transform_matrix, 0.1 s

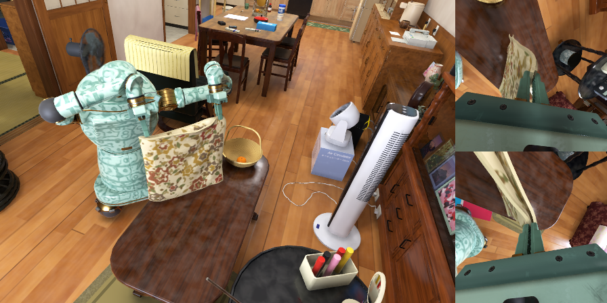R 539 63 928, 35 11 -93, 94 -9 34, 3. L 495 412 919, 34 5 -94, 93 10 34, 7. Camera 1501 -81 1598, -69 38 -62, 42 90 9
right matrix: 0.045 0.935 0.351 0.539 0.989 -0.090 0.115 0.063 0.139 0.342 -0.929 0.928; gripper: 0.003
left matrix: -0.114 0.934 0.338 0.495 0.993 0.102 0.052 0.412 0.014 0.342 -0.940 0.919; gripper: 0.007

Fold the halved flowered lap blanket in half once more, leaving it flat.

right matrix: 0.045 0.935 0.353 0.539 0.989 -0.090 0.113 0.063 0.138 0.344 -0.929 0.928; gripper: 0.000
left matrix: -0.114 0.934 0.339 0.495 0.993 0.102 0.053 0.412 0.015 0.343 -0.939 0.919
